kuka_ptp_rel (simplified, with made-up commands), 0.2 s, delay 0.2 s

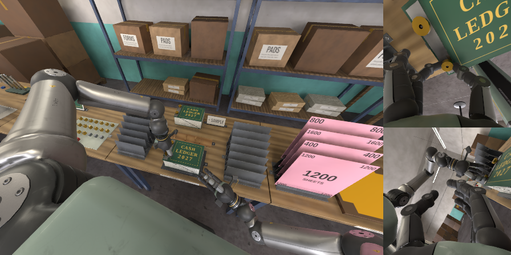R joints 45 29 -126 91 65 37 -143, 344 70 192, 14 90 41, 42 32 -85, 32, tips 0 -27 146, 23 9 146, 0 23 147, -23 23 147. L joints 98 60 -124 119 -64 -9 -148, 408 317 112, -1 0 -100, -39 -92 0, 18, tips 0 19 144, 23 -78 145, 0 -17 146, -23 -78 145. Torso joints 866. Base. Camera 126 34 751, 60 27 -75, 41 -91 0

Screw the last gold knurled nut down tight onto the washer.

R: GRIP(31.8)
L: PTP_REL {A1 0.07, A2 0.02, A3 0.02, A4 -0.03, A5 -0.06, A6 0.07, A7 -1.00}
L: GRIP(2.9)
